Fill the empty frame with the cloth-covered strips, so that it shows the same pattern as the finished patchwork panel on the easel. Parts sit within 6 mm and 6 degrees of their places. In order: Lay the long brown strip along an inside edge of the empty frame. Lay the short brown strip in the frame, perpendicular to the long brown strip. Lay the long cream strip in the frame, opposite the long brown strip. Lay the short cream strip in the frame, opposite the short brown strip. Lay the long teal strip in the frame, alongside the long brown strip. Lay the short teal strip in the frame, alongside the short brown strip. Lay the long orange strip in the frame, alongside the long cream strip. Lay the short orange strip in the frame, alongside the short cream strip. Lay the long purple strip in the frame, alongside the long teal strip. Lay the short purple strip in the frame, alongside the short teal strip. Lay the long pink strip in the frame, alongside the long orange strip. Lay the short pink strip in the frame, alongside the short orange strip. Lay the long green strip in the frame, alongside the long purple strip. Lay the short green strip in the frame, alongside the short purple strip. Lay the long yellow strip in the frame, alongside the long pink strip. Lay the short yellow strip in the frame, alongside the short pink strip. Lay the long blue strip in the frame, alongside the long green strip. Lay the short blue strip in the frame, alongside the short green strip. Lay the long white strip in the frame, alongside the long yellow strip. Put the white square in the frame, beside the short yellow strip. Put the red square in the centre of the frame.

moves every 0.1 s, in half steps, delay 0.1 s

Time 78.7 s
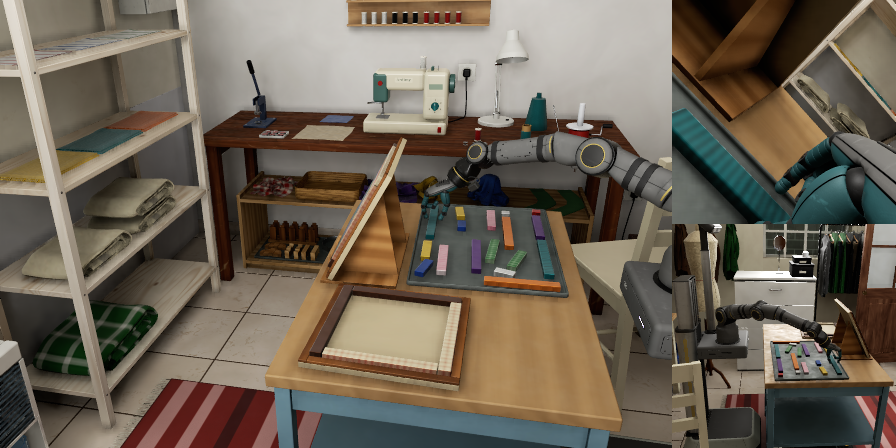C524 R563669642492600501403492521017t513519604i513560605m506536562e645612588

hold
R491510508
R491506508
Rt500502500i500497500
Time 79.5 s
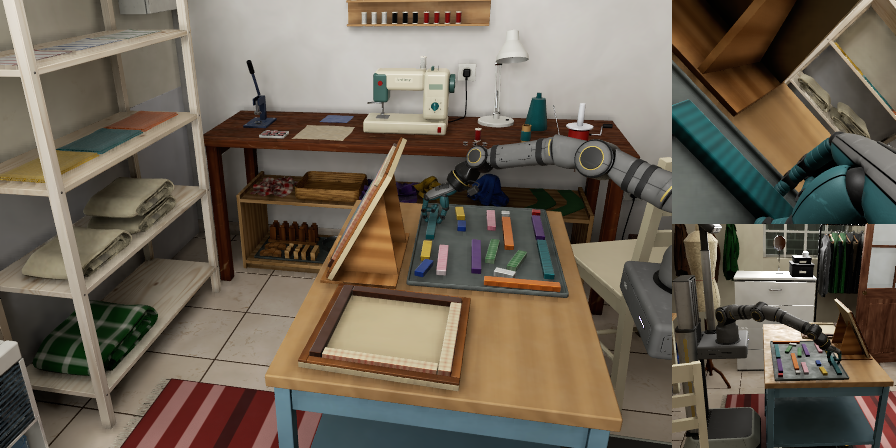C524 R563670642492600502403492521011t513522604i513556606m506536562e645613588

Rt500505499i501493498
Rt501510497i502488496m500500498
Rt501513496i502486496m500500497
R491502508i502487496
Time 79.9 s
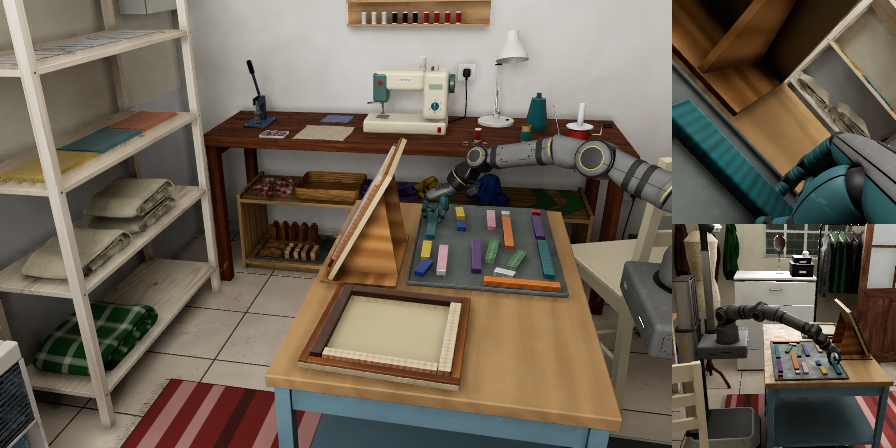C524 R563670642492600502403492521010t513523604i513554605m506536561e645613588

R491490508t501513496m500500497
R491476505m500500497
R492454497501500501500
R492438480500500503500
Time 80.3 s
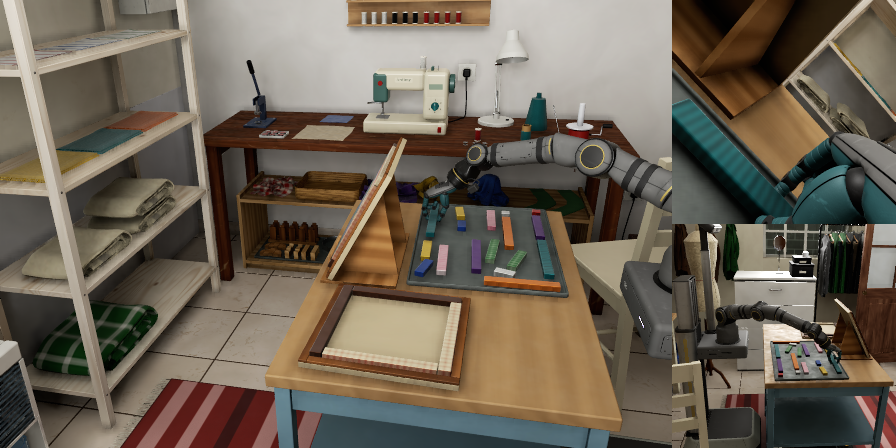C524 R563668642492600502403492521009t513523604i513554605m506537557e645612588

R494434446500500506500m500500497
R495444412501500507500
R496462384501502507500
R497478367501502507500
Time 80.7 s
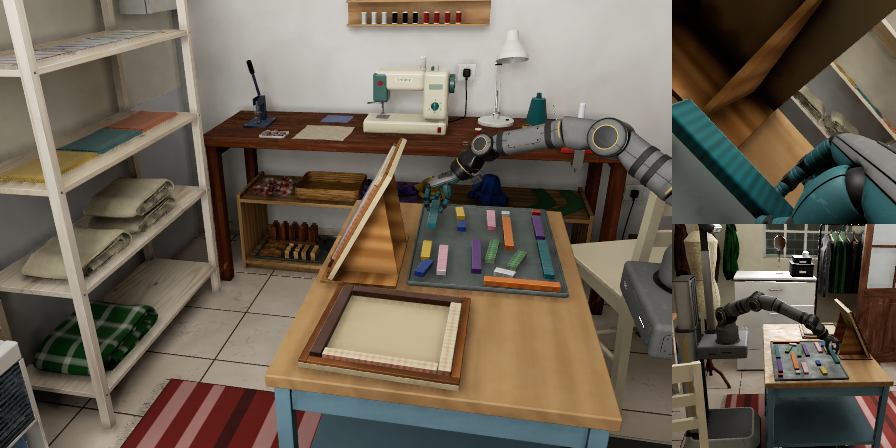C524 R563658632489599503403488521009t513523604i513554605m506537554e649599585

R495492360500502508500m500501499
R494500358500502508500
R490504357500502508500
R484504356500500508500
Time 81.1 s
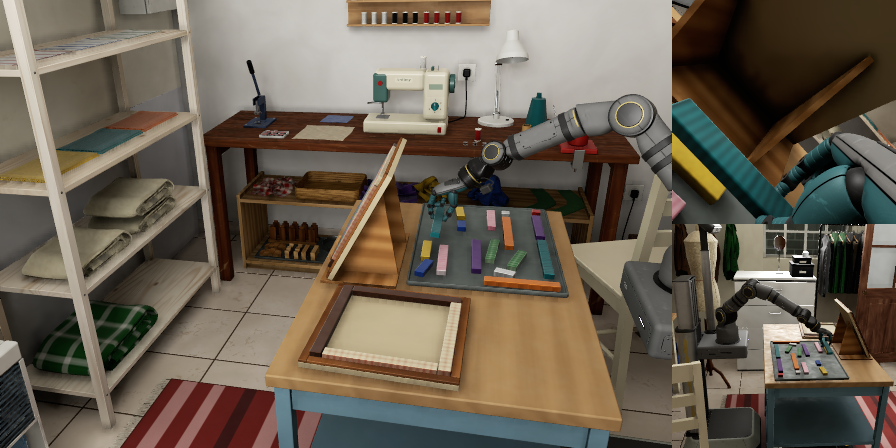C524 R562656610483599504404483522010t513523604i513554605m506537553e654584576

R477504358501500510500
R468504360501502510500
R461502361501502510500
R454502362500502508500
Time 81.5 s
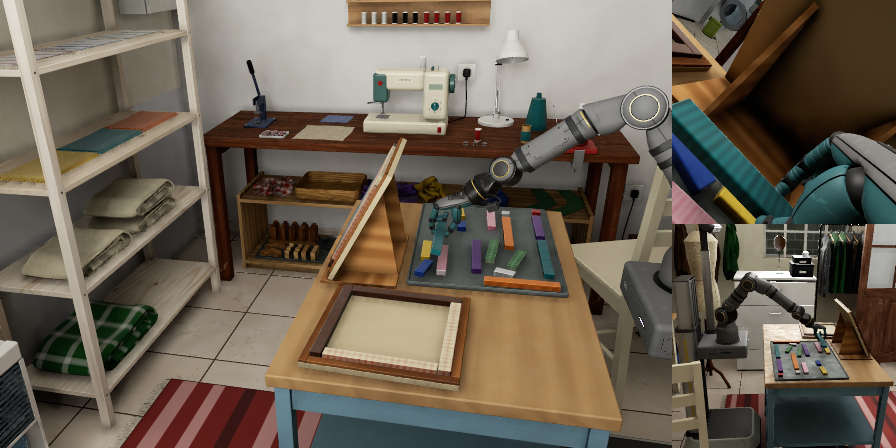C524 R558656584477597506405477522010t513523604i513554605m506538553e653576562

R448502365500502508500
R443502368503502509500
R437502370503502509500
R431500373503502509500
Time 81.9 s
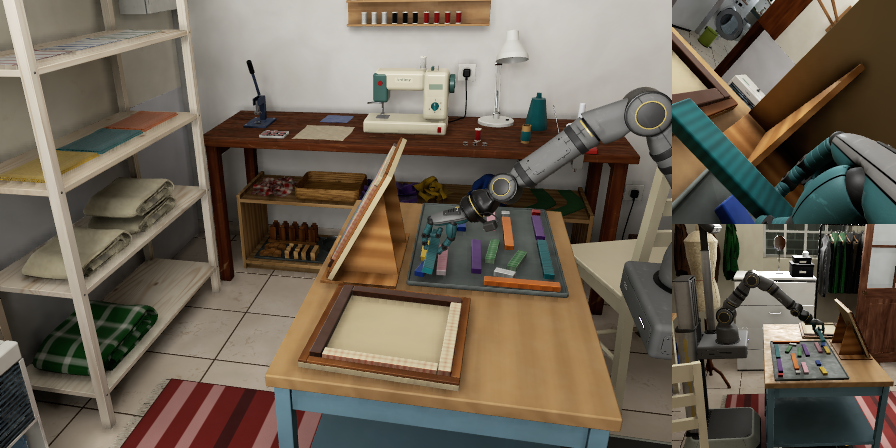C524 R551656565473596506407473523010t513523604i513554605m506538553e648575551

R427500377503502509500e488506396
R427502380502502511500e491514396
R432502391502502511500e495518404
R437502403503502509500e502518411
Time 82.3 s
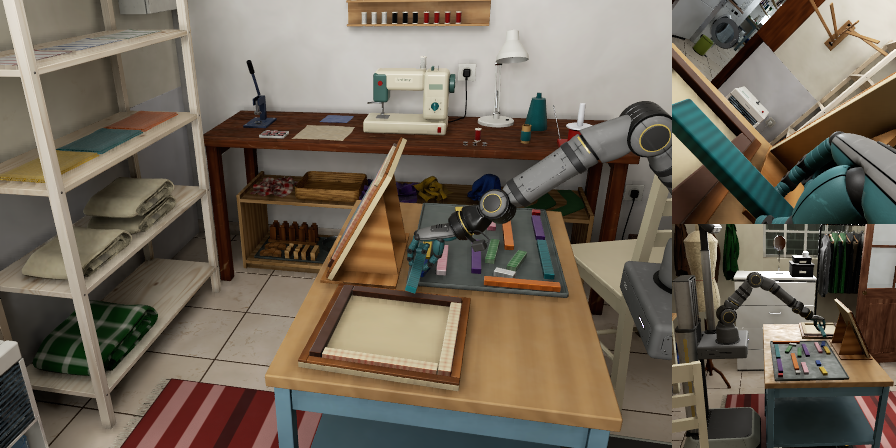C524 R539657544468594508409467524010t513523604i513554605m506538553e640581529

R450504426501502507500e507512431
R462506445e512504454
R474504469e516492477
Re520482492
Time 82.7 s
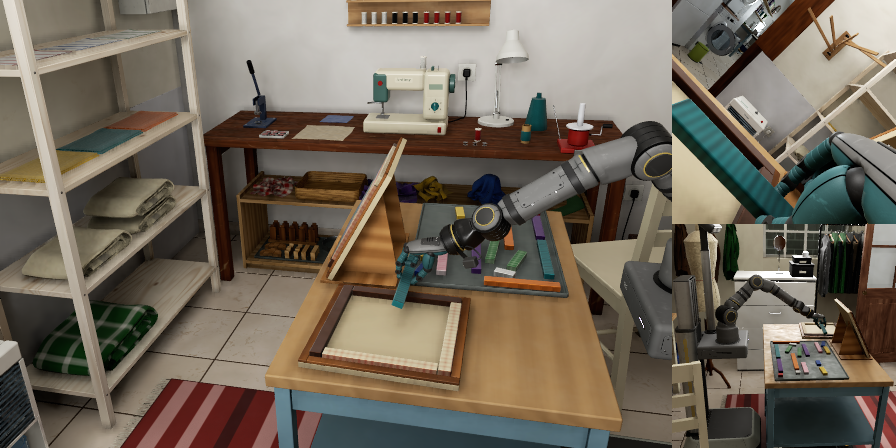C524 R533658534465593509410464524010t513523604i513554605m506538553e637587519

R488498492501500501500
hold
hold
hold
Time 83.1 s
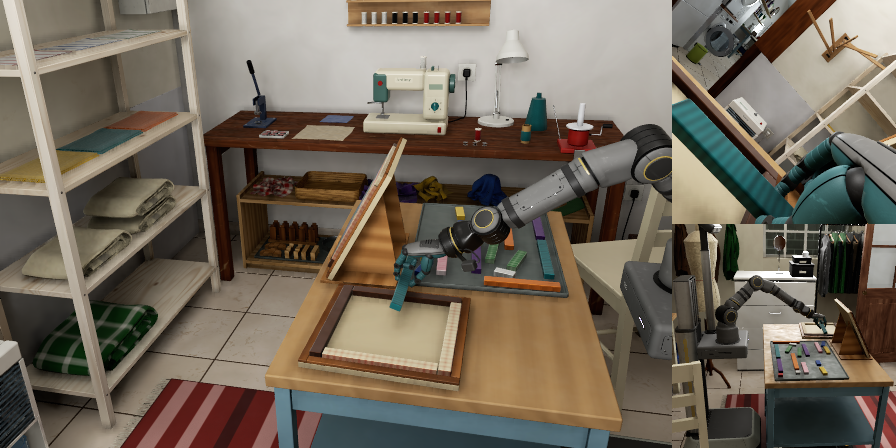C524 R533658533464593509410463523010t513523604i513554605m506538553e637587519

hold
B500504500
B500516500
B500532500
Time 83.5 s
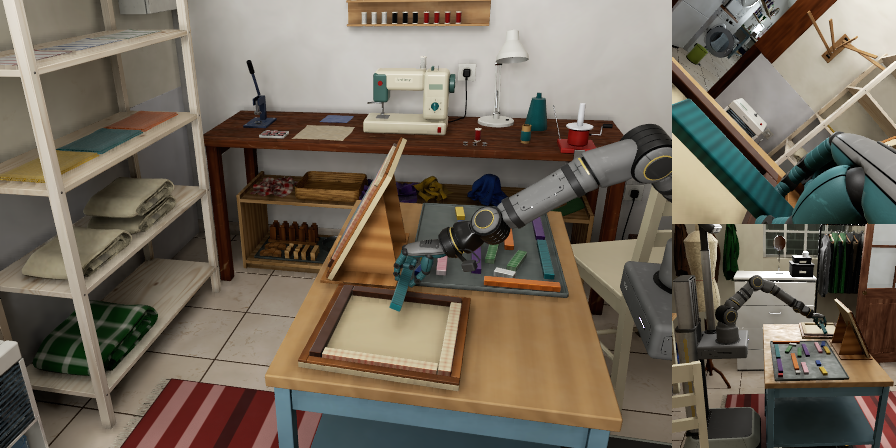C524 R532657532464593509410463523010t513523604i513554605m506538553e637587519

B500545500
B500549500
B500543500
B500530500
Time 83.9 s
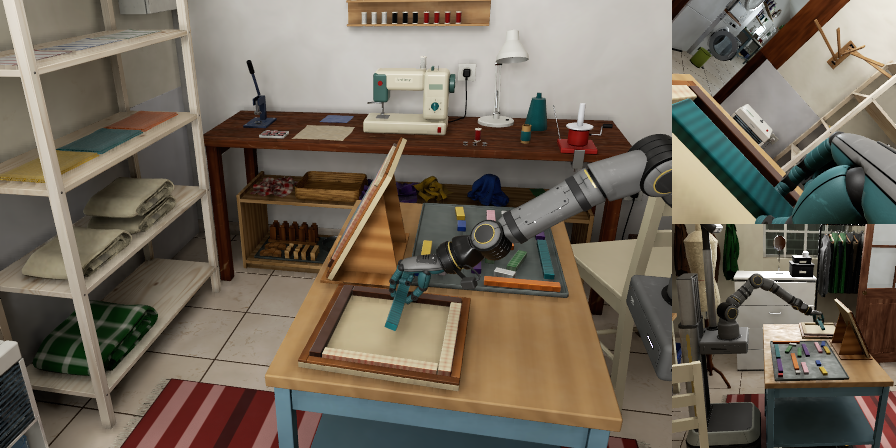C524 R528658511464593509410463523010t513523604i513554605m506538553e633587498

B500514500
hold
hold
hold
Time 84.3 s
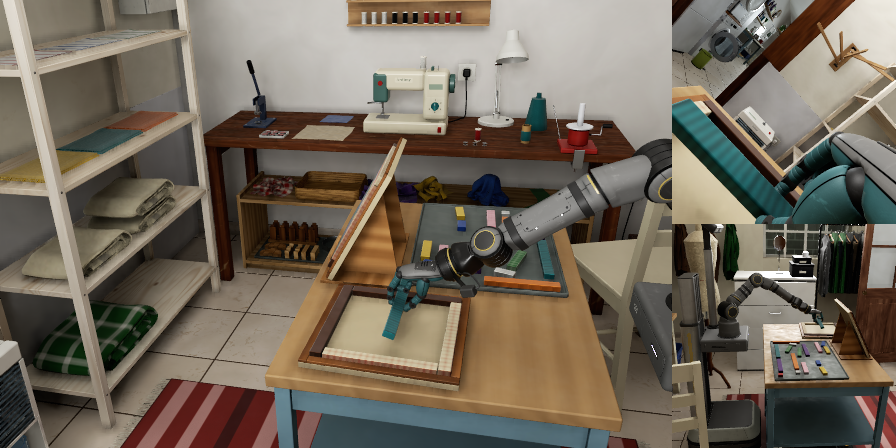C524 R527657509464593509410463523010t513523604i513554605m506538553e632587495

R492500497
hold
hold
hold
R482498501
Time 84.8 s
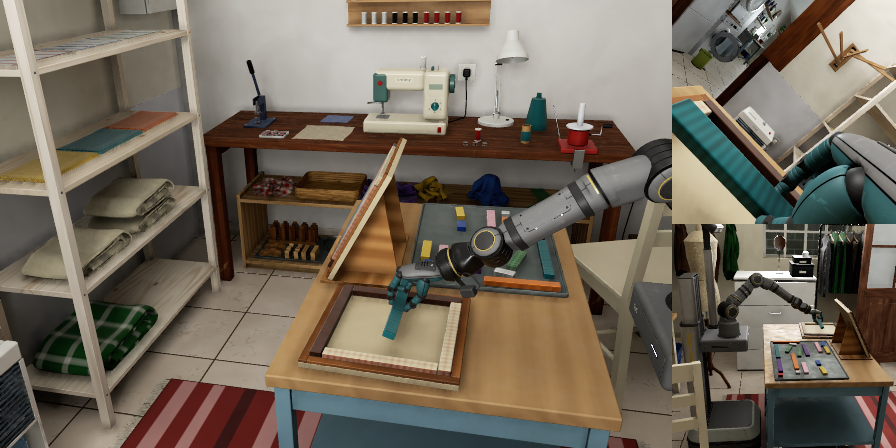C524 R528658508464593509410463523010t513523604i513554605m506538553e632587495

R467498503
R447498505499500501500e496502504
R429500509e482506539
R409504514497500500500e467516574
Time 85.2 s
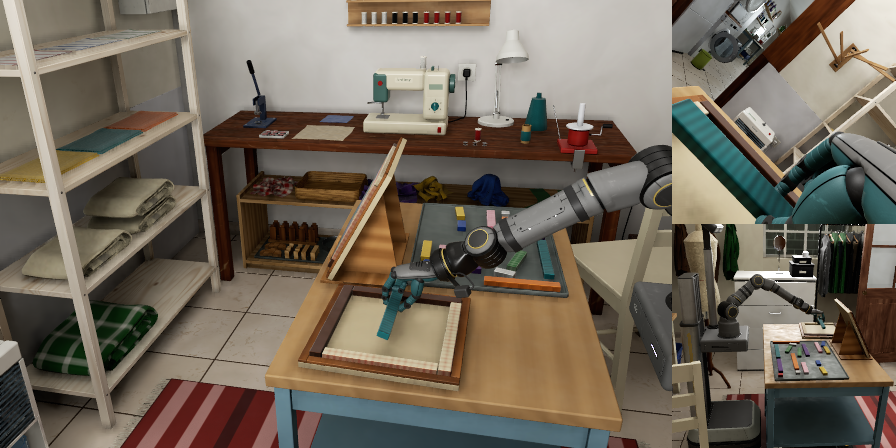C524 R524658509464593509410463523010t513523604i513554605m506538553e630590494

R396504517
R396510517496500498500
R406514516
R427520513
